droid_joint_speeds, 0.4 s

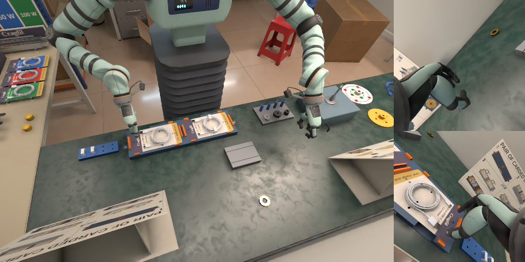R joints -11 57 -25 128 32 -67 70, 313 -302 76, 0 1 -100, 100 0 0, 29, tips 13 10 104, 12 68 105, 5 36 62. L joints 28 52 -36 95 52 -67 60, 516 303 107, 0 0 -100, -100 0 0, 12, tips 14 -22 91, 14 -57 92, 5 -37 62. Torso joints 338. Base. Camera 832 -221 723, -56 18 -81, 28 96 2

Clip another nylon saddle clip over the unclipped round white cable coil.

[-0.24, 0.59, 0.25, -0.43, 0.22, 0.97, -0.38, 0.63, 0.000, 0.000, 0.000, 0.000, 0.000, 0.000, 0.000, 0.000, 0.000, 0.00, 0.00, 0.00, 0.00, 0.00, 0.00, 0.00, 0.85, 0.000, 0.000, 0.000, 0.000, 0.000, 0.000, 0.000, 0.000, 0.000, 0.000, 0.000, 0.000, 0.000]
